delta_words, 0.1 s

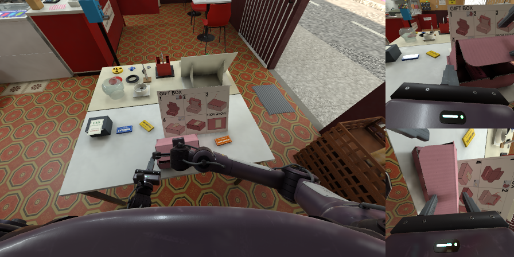R -62 600 308, -11 80 59, -13 -60 79, 63. L -199 666 275, 1 25 97, 99 11 -4, 0. Base. Head 0 55. Camera 795, 0 82 57, 100 0 0

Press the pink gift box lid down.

R away 1 tipaway 0 L left 12 up 9 away 11 tipnear 6 cw 7 tipleft 3 B500500500 E500500
